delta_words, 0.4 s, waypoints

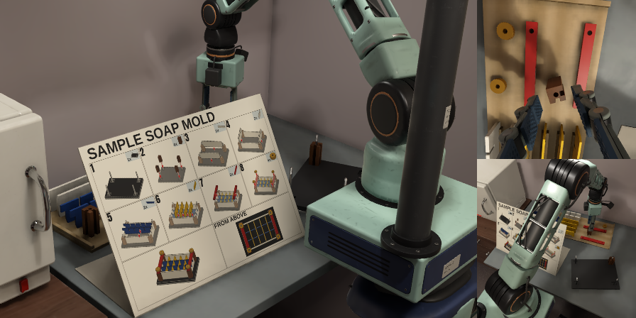R -24 696 1597, 0 100 -1, 94 0 -35, 45. Base. Camera 796, 1 43 90, 100 -3 0

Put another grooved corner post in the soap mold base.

R left 1 down 43 away 1 tipaway 0 B500500500
